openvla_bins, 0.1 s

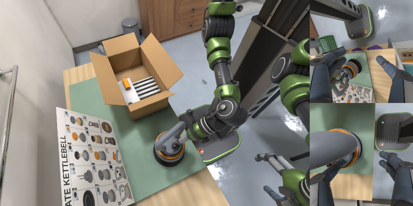R 145 145 638, -10 40 91, 88 -38 26, 80, tips 0 -48 146, 12 49 147, -12 49 146. L 334 215 452, 2 14 99, 8 99 -15, 70, tips 0 44 145, 12 -43 147, -12 -43 147. Base. Camera 776, -5 -55 -83

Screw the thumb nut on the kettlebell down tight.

128 129 127 126 130 127 177 128 128 128 128 128 128 128 128 128 128 128 128 128 128 128 142 128 128 128 128 128 128 128 128 128 128 128 128
